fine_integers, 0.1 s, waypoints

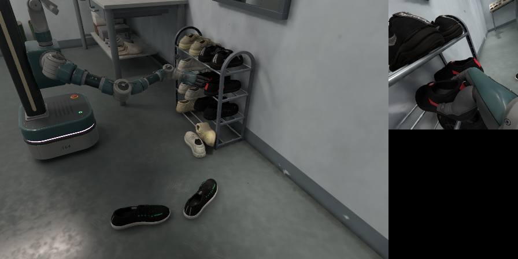R 850 -317 392, 91 3 -40, 10 -98 16, 62, tips 29 6 126, 23 87 129, 4 79 126, -14 78 123, -30 73 111. Base. Camera 50 -1608 1057, 41 71 -57, 87 -49 2
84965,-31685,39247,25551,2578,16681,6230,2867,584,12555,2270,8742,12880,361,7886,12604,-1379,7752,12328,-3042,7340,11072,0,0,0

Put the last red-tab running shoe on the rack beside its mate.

84997,-31647,39326,25515,2543,16762,7505,1305,523,12668,2070,9542,12680,363,9773,12659,-1335,9763,12292,-2278,7980,11024,-25,75,-1
